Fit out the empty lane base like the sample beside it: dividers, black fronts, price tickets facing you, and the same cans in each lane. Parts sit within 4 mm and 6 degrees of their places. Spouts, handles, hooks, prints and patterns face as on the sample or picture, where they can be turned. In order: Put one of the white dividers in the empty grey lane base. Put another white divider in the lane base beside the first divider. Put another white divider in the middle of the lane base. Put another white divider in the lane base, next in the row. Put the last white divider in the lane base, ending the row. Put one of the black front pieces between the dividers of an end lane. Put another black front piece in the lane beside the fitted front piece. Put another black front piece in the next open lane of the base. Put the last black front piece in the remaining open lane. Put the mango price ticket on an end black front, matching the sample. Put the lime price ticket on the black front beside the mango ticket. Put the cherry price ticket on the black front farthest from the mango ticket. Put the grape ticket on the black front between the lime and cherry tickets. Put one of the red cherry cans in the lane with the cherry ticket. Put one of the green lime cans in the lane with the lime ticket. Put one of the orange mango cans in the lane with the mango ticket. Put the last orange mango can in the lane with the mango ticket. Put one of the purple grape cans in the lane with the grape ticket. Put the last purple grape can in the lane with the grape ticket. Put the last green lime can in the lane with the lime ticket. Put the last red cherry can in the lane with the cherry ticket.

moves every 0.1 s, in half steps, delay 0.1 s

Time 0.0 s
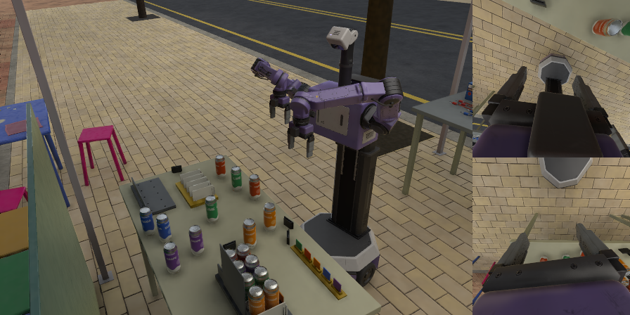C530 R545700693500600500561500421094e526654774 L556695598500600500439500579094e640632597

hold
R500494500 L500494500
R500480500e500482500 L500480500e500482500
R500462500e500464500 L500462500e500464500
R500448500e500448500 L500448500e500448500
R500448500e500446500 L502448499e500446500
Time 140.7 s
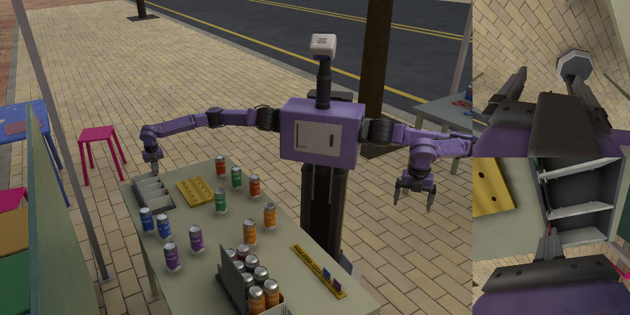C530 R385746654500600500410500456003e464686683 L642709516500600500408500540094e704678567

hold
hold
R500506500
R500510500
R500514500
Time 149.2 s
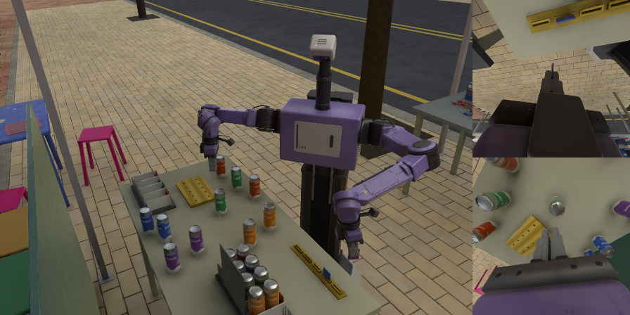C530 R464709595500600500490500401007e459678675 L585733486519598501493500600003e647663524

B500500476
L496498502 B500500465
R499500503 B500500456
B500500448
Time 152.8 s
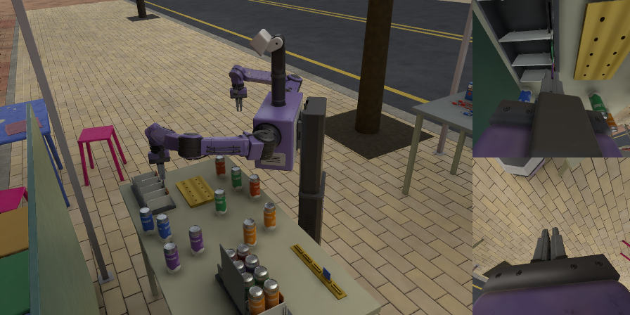C530 R494709758500600500400500500007e572678771 L398733625504598481598500518003e448663565

B528498456
R503498497 L502498495 B520499469
R500498496 B511499483
R500498496 L503498492
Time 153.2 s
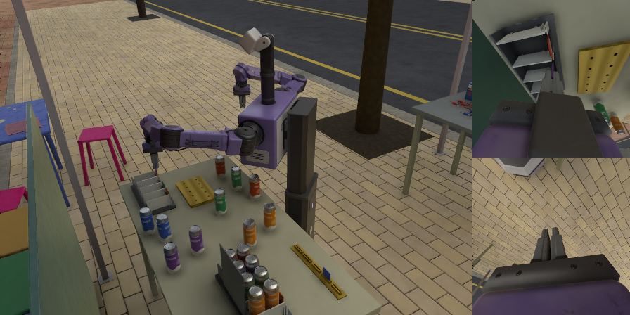C530 R498710768500600500401500512007e579678771 L388733647501598480600500506003e427663584

hold
hold
hold
hold
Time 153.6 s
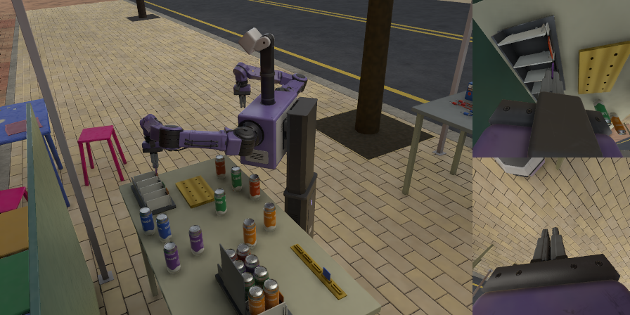C530 R499709767500600501401500512007e579678771 L388733647501598481600500506003e426663585

L502500495500490500500
L509500485500476500500
L516500473500456500500
L520500467500442500500
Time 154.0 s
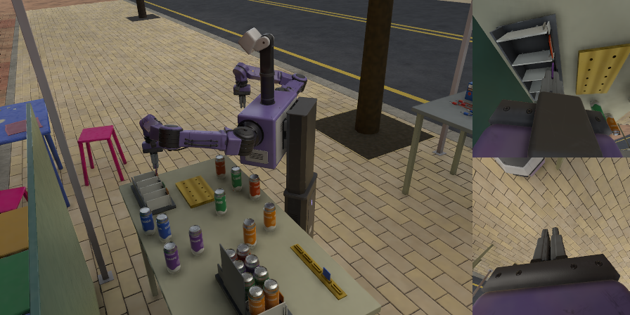C530 R498709767500600500401500512007e579678771 L389733646502598481599500513003e426662584

L517510470499444498500
L514522478499458498500e502506481
L508536488499476498500
L504540494
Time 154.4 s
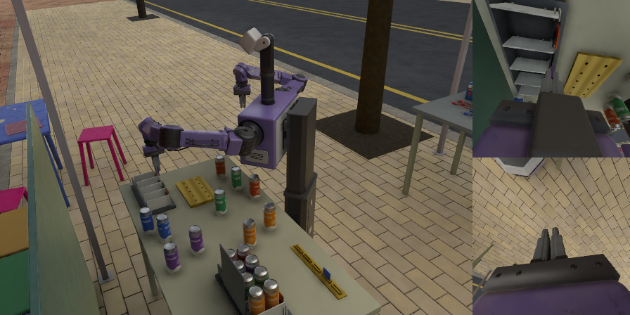C530 R498709767500600500401500512007e579678771 L391735641508598482591500542003e427660580

L502530499
hold
hold
hold
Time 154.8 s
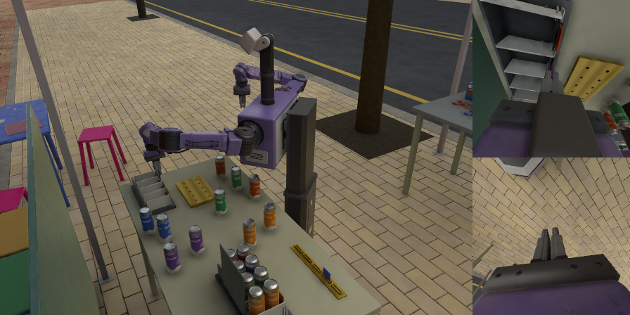C530 R498709767500600500401500512007e579678771 L392740641509598482590500544003e426663580

hold
L499504498
L499510498
L499520498
L499524498
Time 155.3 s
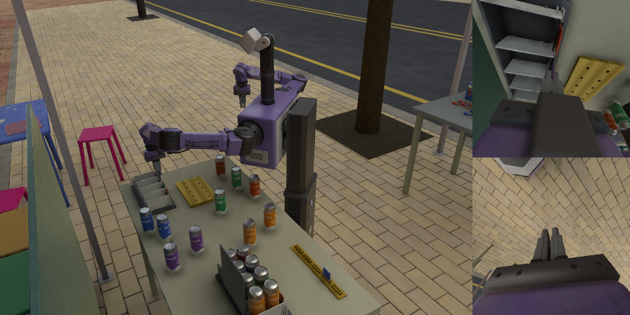C530 R498709767500600500401500512007e579678771 L392740641509598482590500544003e426663580

L500520500
L500510500501498502500
hold
hold
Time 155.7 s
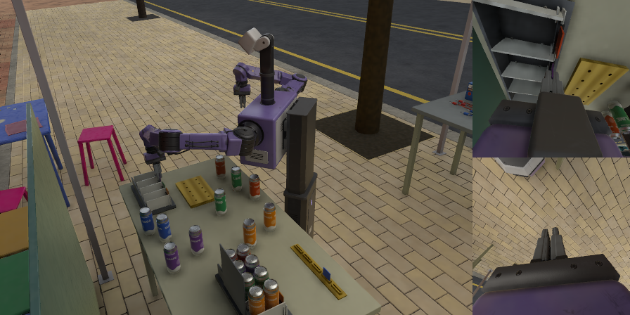C530 R498709767500600500401500512007e579678771 L392744641509598482590500544003e426665580

L500500500500500500500
hold
hold
L500504500
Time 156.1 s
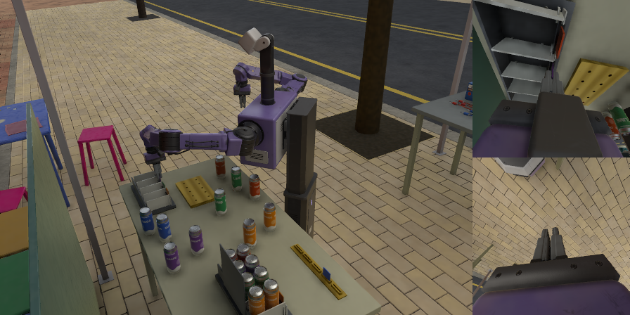C530 R498709767500600500401500512007e579678771 L392744641509598482589500545003e426665580

L502510499500502500500
L502514499
L502514499
L500510500
